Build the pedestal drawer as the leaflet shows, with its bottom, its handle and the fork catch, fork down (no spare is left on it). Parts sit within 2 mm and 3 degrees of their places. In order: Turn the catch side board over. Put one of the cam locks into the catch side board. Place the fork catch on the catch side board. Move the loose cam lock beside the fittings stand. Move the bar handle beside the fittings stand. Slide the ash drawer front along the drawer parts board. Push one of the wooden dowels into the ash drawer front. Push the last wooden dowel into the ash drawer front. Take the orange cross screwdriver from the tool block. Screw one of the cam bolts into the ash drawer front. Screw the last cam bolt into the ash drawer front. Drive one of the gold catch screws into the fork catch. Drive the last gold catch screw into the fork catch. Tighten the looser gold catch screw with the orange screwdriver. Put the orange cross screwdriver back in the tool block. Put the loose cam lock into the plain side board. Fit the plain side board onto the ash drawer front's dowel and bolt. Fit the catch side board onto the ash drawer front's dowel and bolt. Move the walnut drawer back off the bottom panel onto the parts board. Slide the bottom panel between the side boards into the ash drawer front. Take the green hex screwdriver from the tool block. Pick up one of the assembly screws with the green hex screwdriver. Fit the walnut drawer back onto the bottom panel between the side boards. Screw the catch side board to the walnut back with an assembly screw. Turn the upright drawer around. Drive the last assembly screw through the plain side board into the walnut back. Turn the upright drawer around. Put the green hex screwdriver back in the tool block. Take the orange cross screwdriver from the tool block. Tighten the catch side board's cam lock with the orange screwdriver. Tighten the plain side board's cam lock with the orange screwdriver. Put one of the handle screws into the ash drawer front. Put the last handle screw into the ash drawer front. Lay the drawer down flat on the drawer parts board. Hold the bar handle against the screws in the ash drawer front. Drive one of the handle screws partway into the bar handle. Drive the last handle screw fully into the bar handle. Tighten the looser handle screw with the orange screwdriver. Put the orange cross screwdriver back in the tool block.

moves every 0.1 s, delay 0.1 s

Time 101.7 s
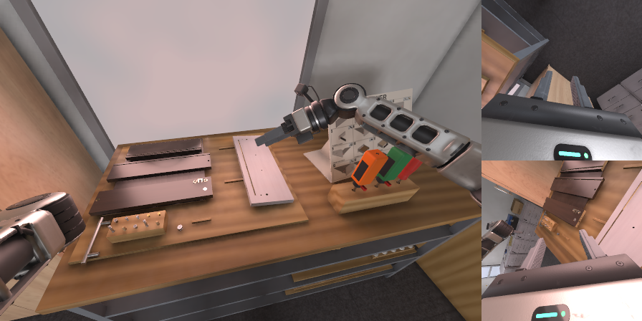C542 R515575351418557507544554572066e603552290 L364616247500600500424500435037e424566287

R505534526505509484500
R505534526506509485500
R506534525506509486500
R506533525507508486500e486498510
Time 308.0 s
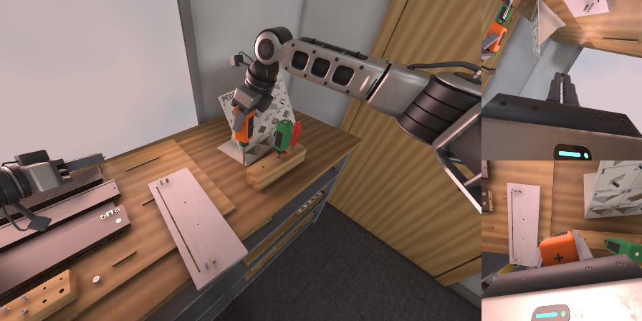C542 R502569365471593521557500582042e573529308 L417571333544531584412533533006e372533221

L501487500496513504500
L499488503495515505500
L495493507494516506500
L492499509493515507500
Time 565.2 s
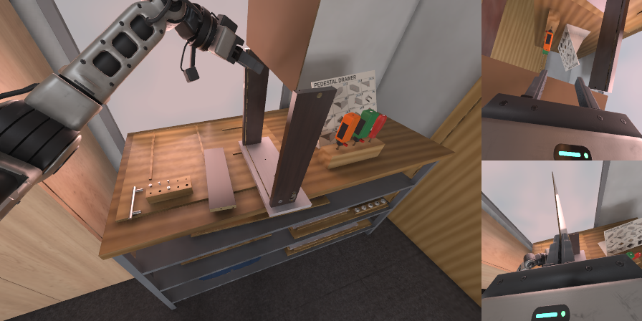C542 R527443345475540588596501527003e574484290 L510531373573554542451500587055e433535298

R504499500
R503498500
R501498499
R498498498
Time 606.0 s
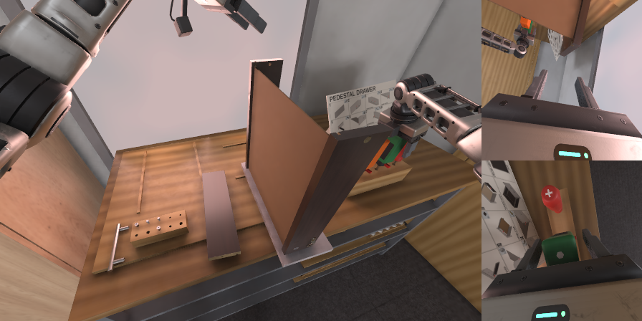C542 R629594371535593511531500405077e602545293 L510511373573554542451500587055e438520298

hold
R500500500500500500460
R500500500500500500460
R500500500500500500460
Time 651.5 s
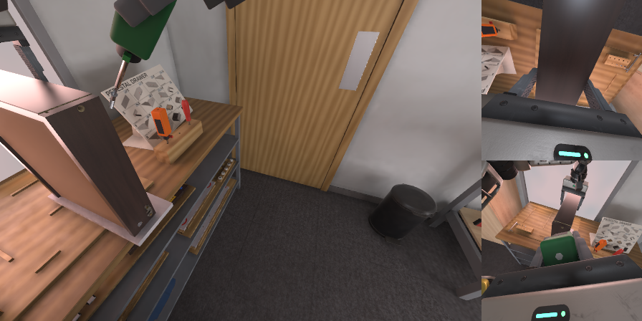C542 R474500311410541517501463593042e590505297 L393534337496600501462500407087e396496266

R501509492504500509500
R501514489506500513500
R500516487506500515500 L500500499
R498517487505500514500
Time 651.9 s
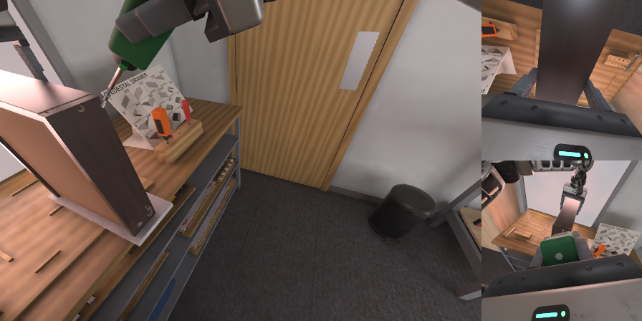C542 R474505308405525520508458590042e596511295 L393535337496600501462500407087e396496266

R497514489505499511500
R498509494504499507500 L500499500
R499505499502500504500
R500504500501500503500
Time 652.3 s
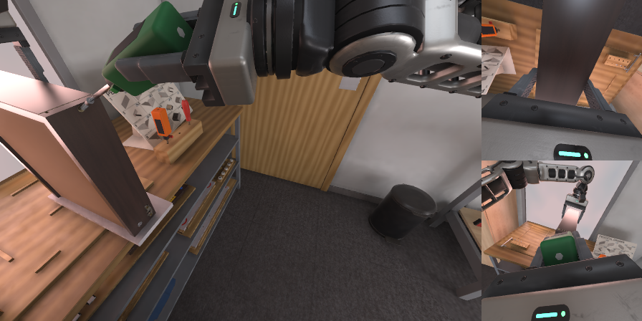C542 R473511304403511520513454588042e597520297 L393535337496600501462500407087e395496266

R501505500502500504500
R503511499503500507500
R505518498504500511500
R507522497506500514500
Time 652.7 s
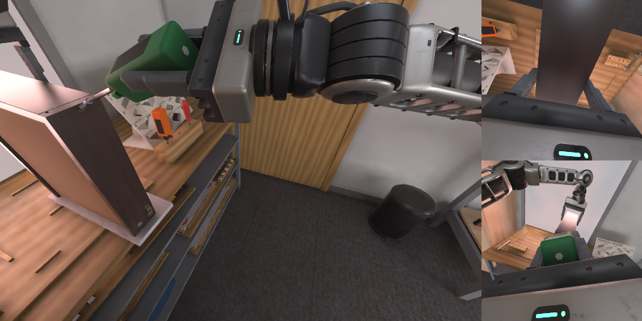C542 R474515304402502520517453586042e598535298 L393535337496600501462500407087e395496266

R507524497507500515500
R505525497506500515500
R503525498506500515500
R501522499505500513500
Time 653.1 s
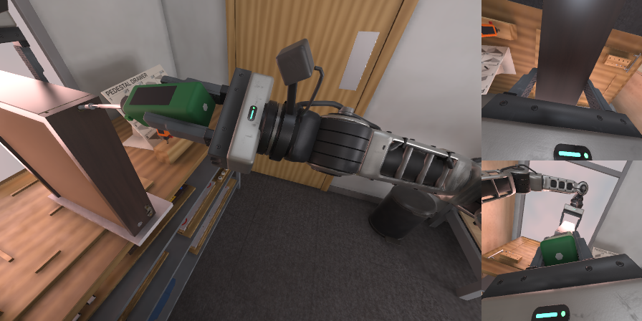C542 R476524303404481519526450583042e597559292 L393535337496600501462500407087e395496266

R500518500504500510500
R499512499503500507500
R499507500502501504500
R499503500
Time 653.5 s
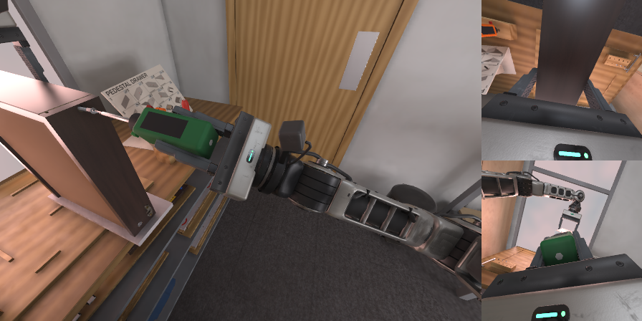C542 R476533303408464518535450579042e593579280 L393535337496600501462500407087e395496266

hold
R499499500
hold
hold
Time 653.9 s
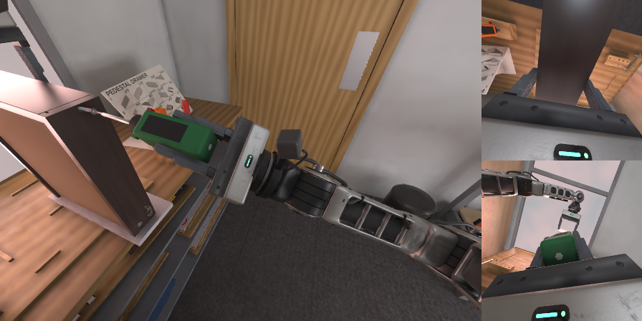C542 R476534303409464518536450579042e592580280 L393535337496600501462500407087e395496266

hold
R499499500 L500499500501499500500
R498499500
R497499501 L500499500501499499500
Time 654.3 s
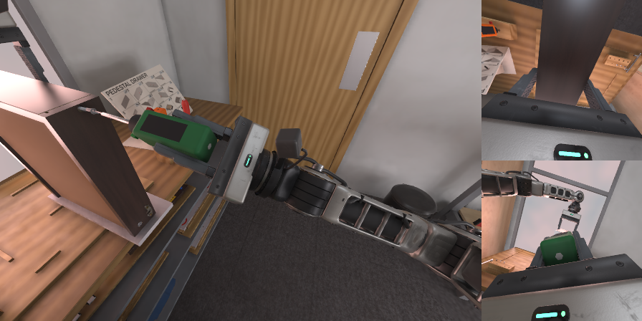C542 R476534303408464518536450579042e592580280 L393535337496600501462500407087e395496266

R496499501 L500499500502499499500
R496499501 L501499500502499499500
R496499502 L501499500502499499500
R497500502 L502499500
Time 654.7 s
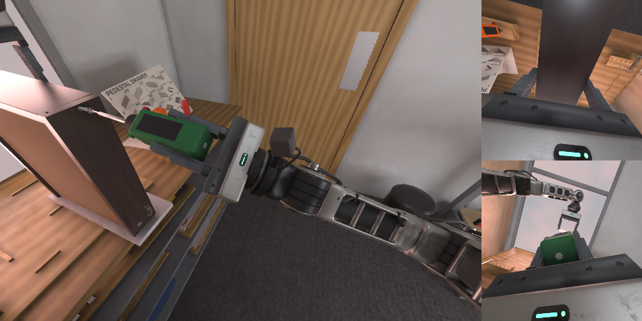C542 R474534303408464518535450579042e590580281 L393535337497600504462502407087e394496265

R497500502 L503499499500500499500
R498500501 L504499500500500498500
R498500502 L505499500
R497500502
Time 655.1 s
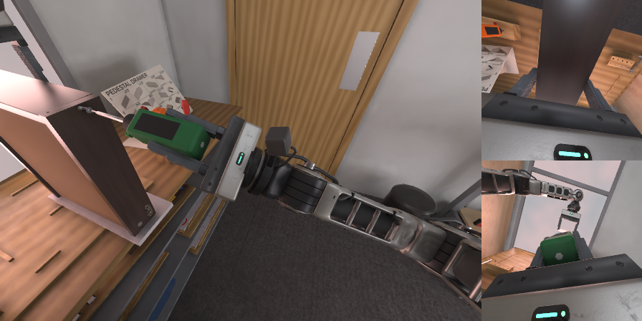C542 R473534304408464518535450579042e589580281 L393535337497600505462503408087e394496264

R497500503 L506499499
hold
hold
R496499502
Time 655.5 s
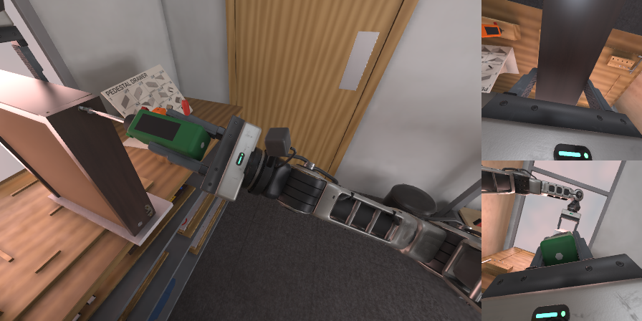C542 R473534304408464518535449578042e590580281 L393535337497600505462503407087e394496264

hold
hold
hold
R496499502
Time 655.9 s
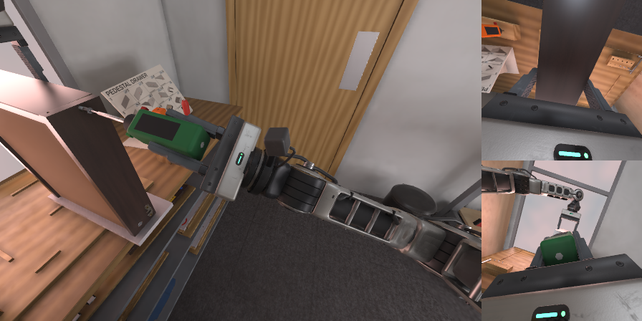C542 R473534304408464518535449578042e589580282 L393535337497600505462503407087e394496264

L507499500
hold
R496499501
hold
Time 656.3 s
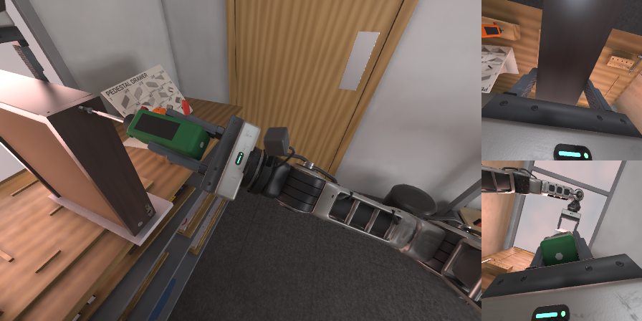C542 R473534304408464518535449578042e589580282 L394535337497600504462503407087e394496265

hold
hold
hold
hold
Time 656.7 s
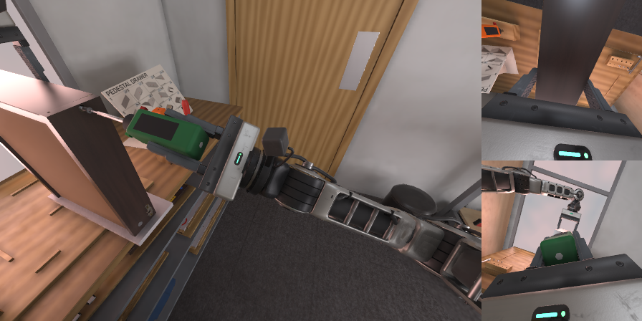C542 R473534304408464518536449578042e589580282 L394535337497600504462503407087e394496265

hold
R497499502
R496499502
R495500502 L506499500500501497500
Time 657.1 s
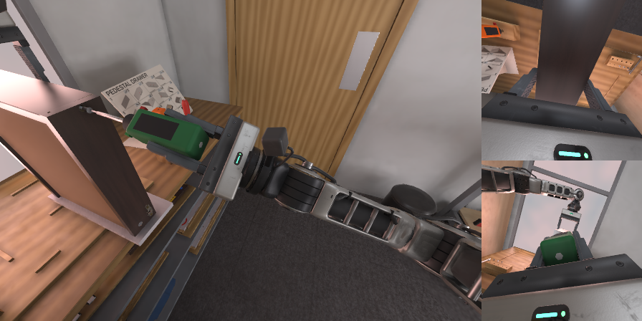C542 R473534305408464518535449578042e589580282 L394535337497600504462503407087e394496265

R495500502 L507499500
R495500503
R494499503
hold
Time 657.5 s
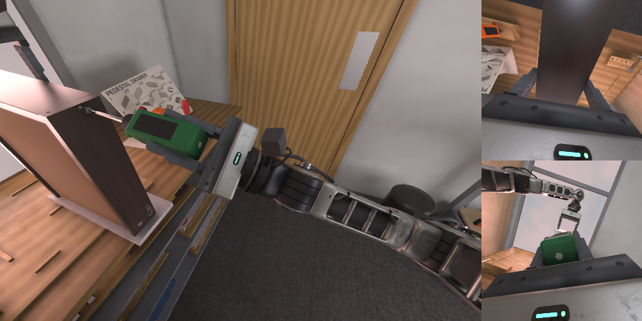C542 R472534305408464518536448578042e589580282 L394535337497600504462502407087e394496265

L508499499
hold
R495500502
hold
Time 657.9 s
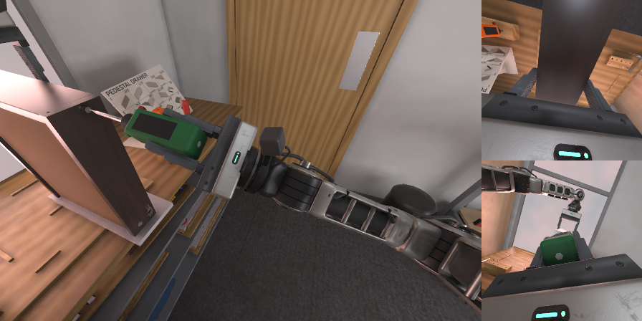C542 R472534305408464518535448578042e588580282 L394535337497600503462502407087e394496265

R495499503
R495499503
hold
R495500502
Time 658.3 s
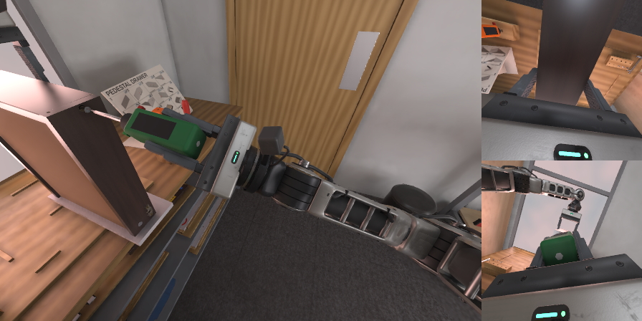C542 R471534305408464517535448578042e588580283 L394535337497600503462502407087e394496265

R495500502498500501500
hold
R496499502
R496499502
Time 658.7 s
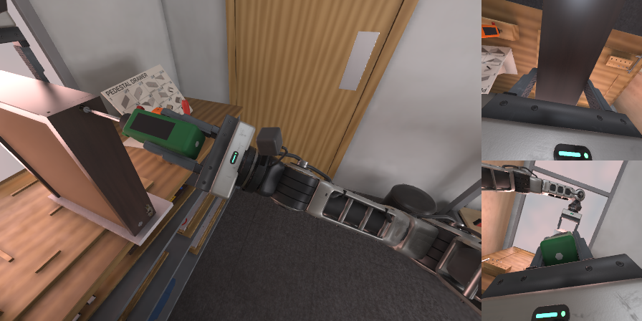C542 R471534305408464517535448578042e588580283 L394535337497600503462502407087e395496265

hold
hold
R495499502
hold
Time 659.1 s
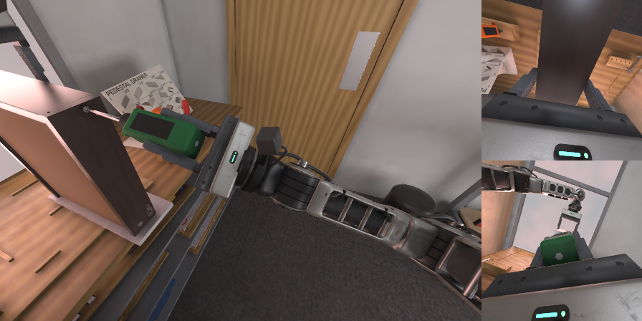C542 R471534305408464517535448578042e587580283 L394535337497600503462502407087e394496265

hold
hold
R495500502
hold
